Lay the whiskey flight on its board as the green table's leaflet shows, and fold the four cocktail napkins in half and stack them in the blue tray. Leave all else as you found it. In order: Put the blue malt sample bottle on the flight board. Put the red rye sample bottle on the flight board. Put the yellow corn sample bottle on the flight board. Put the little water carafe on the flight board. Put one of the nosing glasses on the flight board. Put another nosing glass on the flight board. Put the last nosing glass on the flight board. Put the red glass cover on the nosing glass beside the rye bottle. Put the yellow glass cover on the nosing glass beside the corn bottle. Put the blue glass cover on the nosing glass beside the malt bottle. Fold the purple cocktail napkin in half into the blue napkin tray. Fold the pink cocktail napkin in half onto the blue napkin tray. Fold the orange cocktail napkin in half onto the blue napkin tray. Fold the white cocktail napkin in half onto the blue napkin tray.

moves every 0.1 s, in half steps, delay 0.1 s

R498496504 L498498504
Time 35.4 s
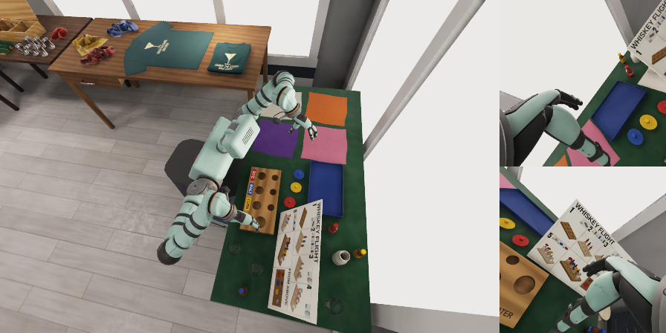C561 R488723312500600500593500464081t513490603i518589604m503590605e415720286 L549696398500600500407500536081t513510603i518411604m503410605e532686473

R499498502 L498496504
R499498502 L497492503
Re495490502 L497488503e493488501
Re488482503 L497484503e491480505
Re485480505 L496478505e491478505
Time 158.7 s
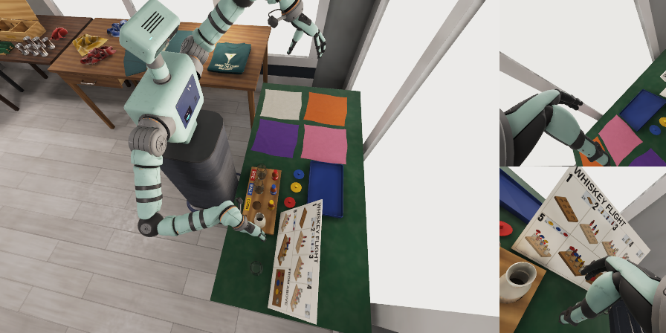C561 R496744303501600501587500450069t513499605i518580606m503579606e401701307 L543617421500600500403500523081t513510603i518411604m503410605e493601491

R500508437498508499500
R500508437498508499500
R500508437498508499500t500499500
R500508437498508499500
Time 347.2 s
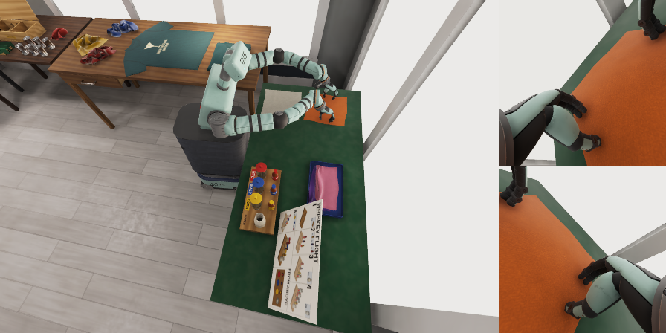C561 R607779488501600500596499473043t512512604i518568606m503567606e528725444 L620779535501600500404501527044t512489605i518432605m503432605e536731583

R496500498t501499500
hold
hold
R496502498499500497500m501500500 L496500498
Rt501500501i500499500 L496500498499500497500t500498500i500502501m500502500
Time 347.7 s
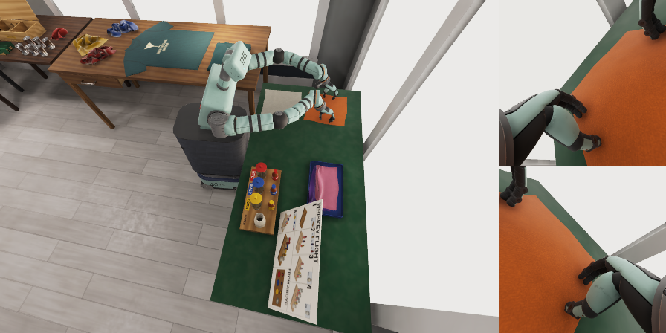C561 R607779488502600500596498473044t512512604i518568606m503567605e528725445 L620779535501600500404501527044t512489605i518432605m503432605e536732583

Rt501506500i500496500m500498500 Lt501494499i500504500
Rt501513499i500492499m500496499 Lt501488498i500507499m500504499
Rt501517497i499489498m500494499 Lt501499500i500501500m500501500
Rt500499500i499500500m500498500 Lt500500501i500500501m500502500
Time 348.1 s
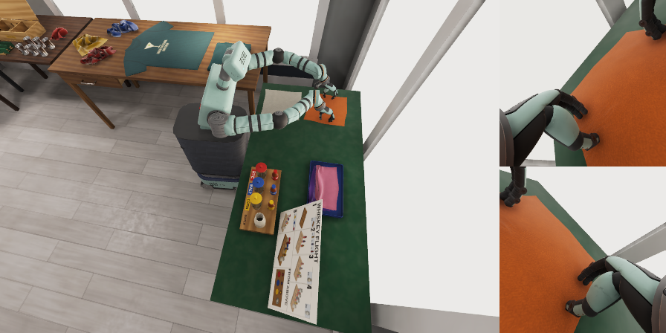C561 R607779489502600500596498473035t512516604i518562605m504565605e528725444 L620779535502600499404502527035t513483604i518437605m503435605e536732584

Rt500495501i500504501 L498500499t500497500i500503500m500502500
Rt500492501 Lt501492499i500507499m500504499
Rt500494501i501500500m500499500 Lt501486497i500511498m500506499
Lt500501500i500498500m500501500
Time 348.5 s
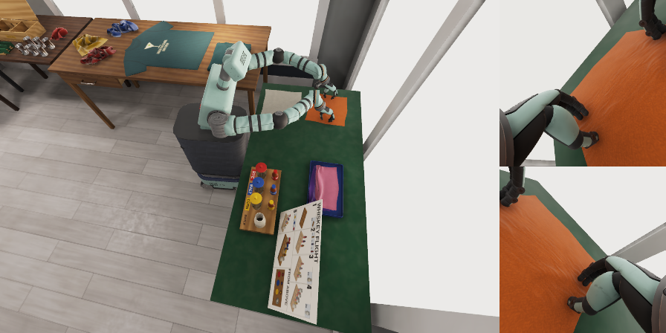C561 R607779488502600500596498473032t513519604i518564606m504563605e528725444 L620779535502600500404502527029t513481604i518441605m503438605e536732584

Rt500498501i500499500m499500500 Lt500502501i500498501
Rt500505500i500496500m500498500 Lt500506502i500496501m500500501
Rt501511498i499492499m500496499 L498500499
Rt501515496i499489497m500494498 Lt500506501i500498500
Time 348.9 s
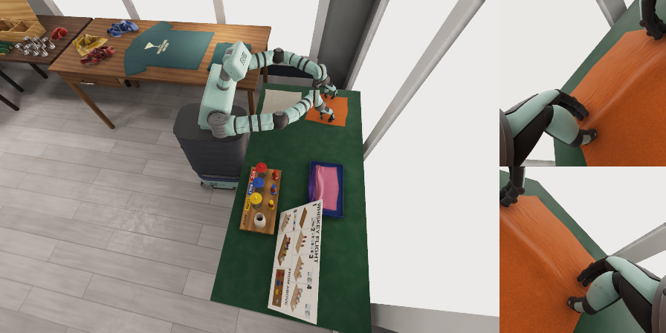C561 R607779488502600500596498473026t513522604i518559605m503561605e528725444 L620779535502600499404502527026t513478604i518441605m503439605e536732584

Rt501513497i500492498m500495499 Li500499500
Rt500504499i500498499 Lt499507501
Rt500497501i500502501m500499501
Rt499495502m500500501 Lt500500501i500502500m500501500
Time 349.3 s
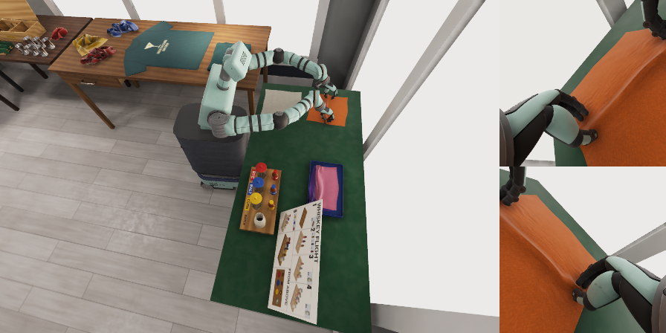C561 R607779488502600500596498473010t514532601i517552603m503557604e528725444 L621779535502600499404502527027t513479604i518440605m503440605e536732584

Rt499494502i500503501 Lt501492499i500506499m500503499
Rt499492502i500504501m500501501 Lt501486497i500510498m500506499
Rt499492502 Lt500501500i500501500m500501500
Rt500491502 Lt499505501i500497501
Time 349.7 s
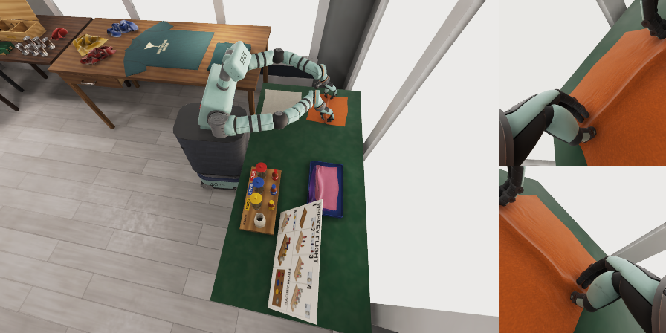C561 R607779488503600500596497473018t513527603i517557605m503558605e528725444 L620779535502600499404502527014t513472603i518447604m503444605e536732584

Rt500491502 Lt499509501
Rt500490501 Lt499509502m500498501
Rt499490501 Lt499509501i500498500
Rt499490501 Lt500509501i500498500m500499500
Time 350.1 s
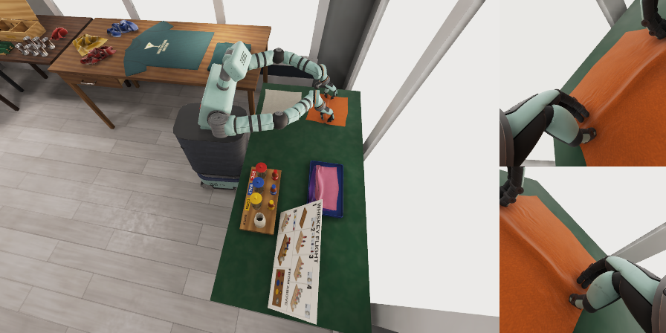C561 R607779488502600500596498473023t513523604i517557605m503558605e528725444 L620779535502600499404502527022t513477604i518442605m503442605e536732584

R496498498t499491501 L498498499i500499500
Lt500507501
Lt500506501
R496498498t500495501
Rt500496501 Lt500503501
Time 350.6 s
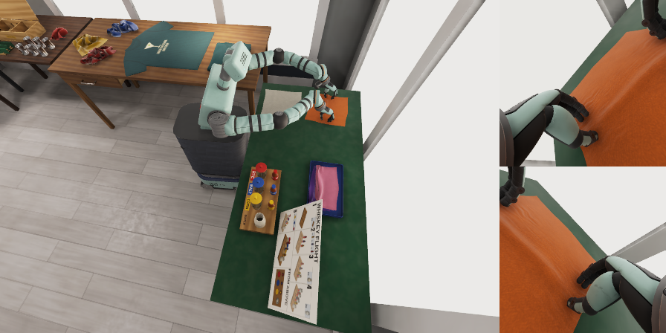C561 R607779488502600500596498473028t512518604i517557605m503558605e528725444 L621779535502600499404502527028t512482605i518441605m503442605e536732584

hold
Rt500496500i500503500m500502500 Lt500504500i500498500m500498500
R498500499499500497500t500495500i500504500m500504500 Lt500505500i500497500m500497500
R498500499498500495500t500497500i500502500m500502500 L498500499499502497500t500504500i500499500m500499500
R499500497498500495500t500494500i500504500m500504500 L501500498t500507500i500496500m500496500
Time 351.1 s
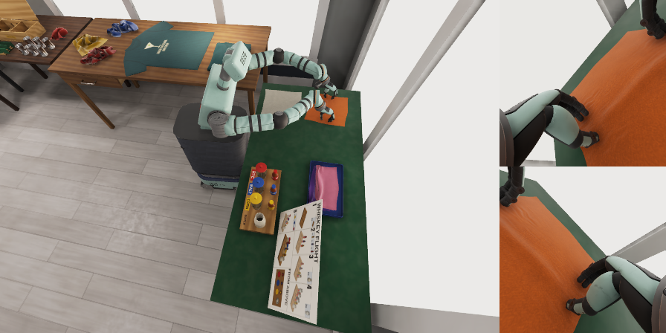C561 R608779488503600499596496473033t512515605i517560605m503561605e528725444 L621779535502600499404502527032t512484605i518439605m503440605e536732584

R501500498t501494500 L503500497t500507500
R501502498501500503500m500503500
R499502497502500505500 L499502497501500503500
R498504499502500505500 L498504499502500505500
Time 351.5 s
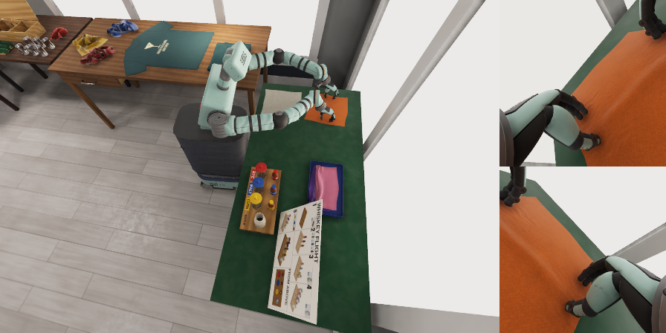C561 R608779488503600499596497473039t513513605i517564605m503564605e528725445 L622779534502600499404502528039t512487605i518436605m503436605e536732582

R498506499501500507500t500497500 L496504498502500505500t500503500
Rt501498500 L496504498502500505500
hold
Rt501501500 Lt501494500i500504500m500502500
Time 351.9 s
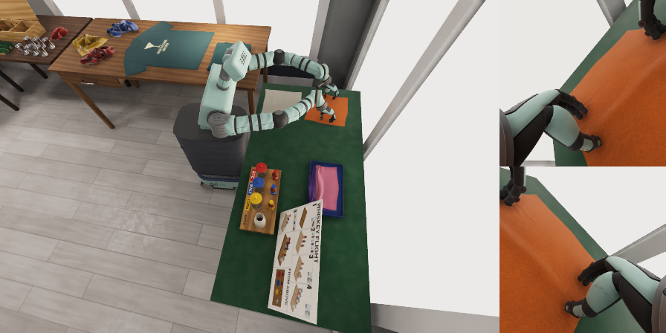C561 R608779488500600500596500472039t512512604i517564605m503564605e528726447 L622779534499600500404499528042t512490605i518435605m503435605e537732580

Rt501507499i500497500m500498500 Lt501486498i500507499m500504499
Rt501512498i500493499m500497499 Lt500496500i500502500m500501500
Rt501517497i500490499m500495499 L496504498500500500500t500498500i500503500m500501500
R496504500501500498500t501515497i500490498m500494499 L496504500t500496499i500506499m500502500
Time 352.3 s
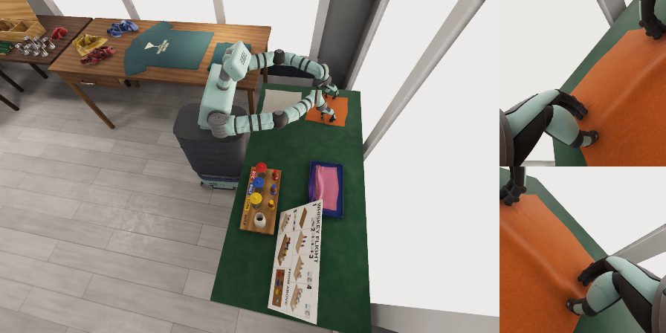C561 R609779488500600500596500472026t513522603i517560605m503562604e528726447 L622779534499600500404500527033t513482604i518437605m503438605e537732581

Rt501510498i500490499m500494500 L496504500500500500500t501488497i500510498m500504499
Rt500506499i500492499m500495500 Lt501485497i500512498m500505499
Rm500496500 Li500510498m500505499
Rt499500501m500497500 Lt500493499i500508499m500505500
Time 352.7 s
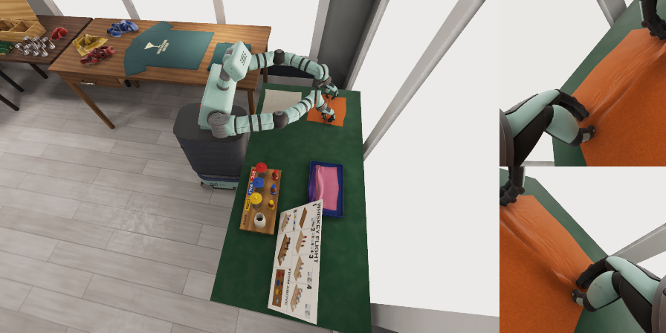C561 R609779488501600500596499472010t514532601i517552604m503556604e528726446 L622779534500600500404500527015t514471602i518445604m503442604e536732581

Ri500498500 Lt500495499i500506499m500505500
Rt500498501 Lt500496499i500505499m500504500
Rt500504499i500496499m500496500 Lt500496499i500504499m500504500
Ri500495499 Lm500503500
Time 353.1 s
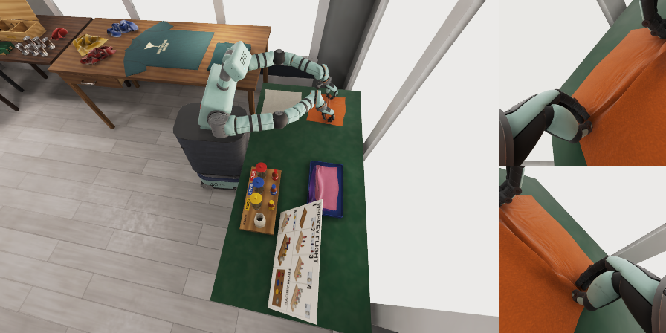C561 R609779488501600500596499472009t513531602i517551604m503554604e528726446 L622779534500600500404500527003t514465601i518451603m503447603e536732581

Rt500503499 Lt500499500i500502500
Rt500500501i500499501 Lt500502501i500501501m500501501
Rt500497502i500502501m500499501 Lt499505502i500499501m500500501
Rt500496502m500500501 Lt499505502i500498501m500500501
Ri500502501m500499501 L498502499t499505502i500498501m500500501
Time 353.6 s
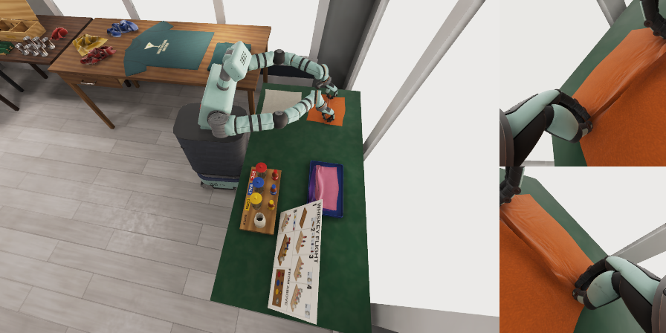C561 R609779488501600500596499472005t513533603i517548604m503552604e528726446 L621779534500600500404500527004t514467602i518452603m503449604e536732581

Rt500496501 Lt500504501i500498501
Ri500501501
Li500498501m500499501
Lt500503501i500497501
Rt499497501
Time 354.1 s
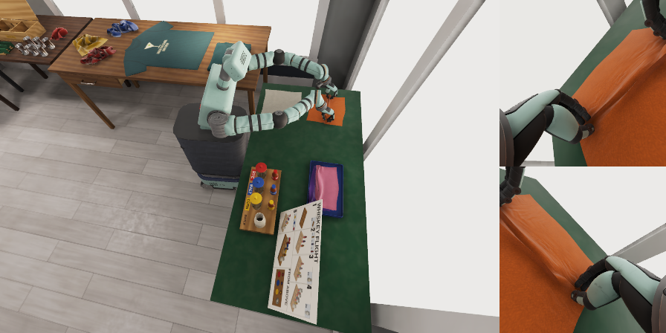C561 R608779488501600500596499472008t513530603i517549605m503552605e528726446 L622779534500600500404500527007t513470603i518452604m503449604e537732581

R496502498500500504500i500502501 L496502500501500503500t499503501
R496498500502500512500 L494498500502500510500
R494496500505500515500 L493496501505500515500
R494496500506500516500 L494496500505500515500
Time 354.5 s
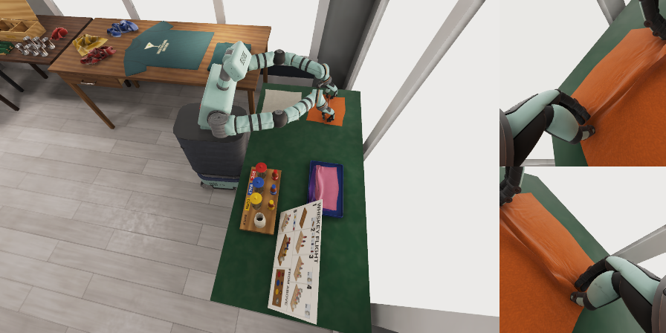C561 R608779488494600501596506472011t513528604i517550605m503551605e528726449 L621779535494600501404493527012t513472604i518449605m503448605e537731579

R492496499503500512500 L494496500504500510500t500501500
R489496500t500498500i501502500m500502500 L491496501504500506500t500503500i500498500m500498500
R488498502t500497500i501504499m500504500 L488496502t500505500i500495500m500496500
R488498502501500498500t500492500i500509499m500509500 L488496502499500497500t500508500i500492500m500492500
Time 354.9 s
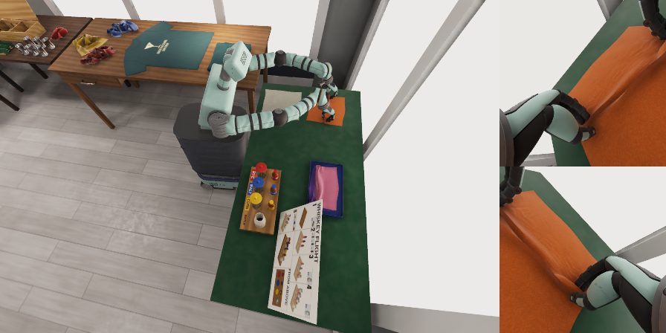C561 R607779489489599503596511473014t512526604i518552605m503553605e528727450 L620779535488599503405488527016t512475604i518447605m503446605e538731577

R489498500500500496500i500509500 L489498500498500495500i500492500
R490498498498500490500t500494500i500508500 L491500501498500490500i500493501
R493500497497500488500 L494500500497500488500
R494502498497500488500i500503500 L496502500497500488500m500499501
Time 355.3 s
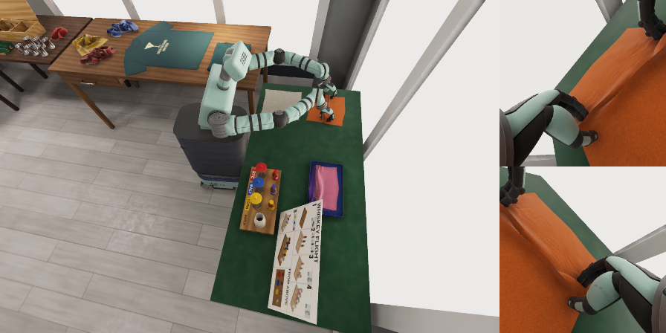C561 R606779489495600501596505473029t512519604i518562605m503560605e528726446 L619779535495600501404495527029t512481604i518440605m503440605e536731582

R496504500497500488500i500499500 L496504498497500488500
R496504498498500490500i500499501 L496504498498500490500
R496504498499500493500i500501500 L496504498499500493500
Rt501505500i500499500m500499500 L498504499499502497500
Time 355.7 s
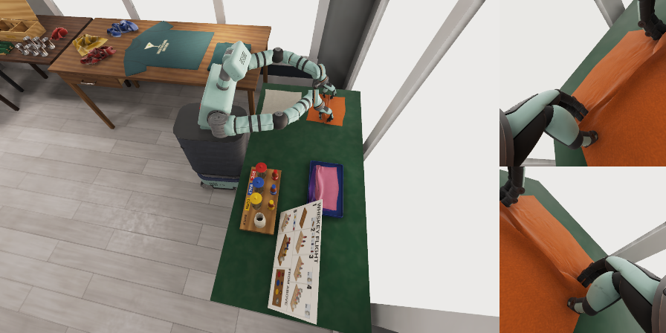C561 R606779489503600499596497472030t512519604i518562605m503560605e528725443 L618779535503600499404503527030t512481604i518438606m503440606e535732586

Rt501500500m500500501 Lt501501501i500501500
Li500502500
R499506497m500501500
Rt500499501
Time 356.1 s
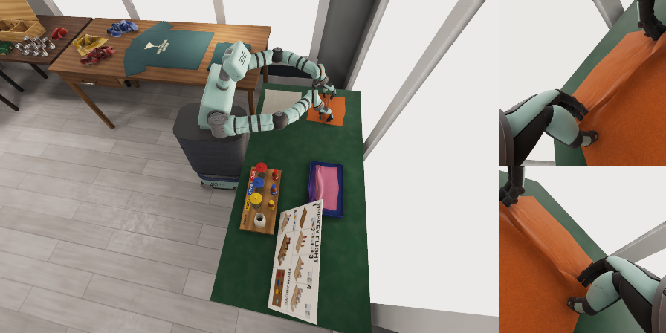C561 R606779489503600499596497472029t513519604i518560605m503560605e528725443 L618779535503600499404503528029t512481604i518439606m503440606e535732586

hold
R498506499499500497500t500499501 L498506499499500497500t501502501
R498506499498500495500 L498506499498500495500
R499506497498500495500t500501500i500497500m500497500 L500506500499500493500t501500500i500502499m500501499
R502506496t500504500i500498500m500499500 L503506499t501493499i500507499m500504499
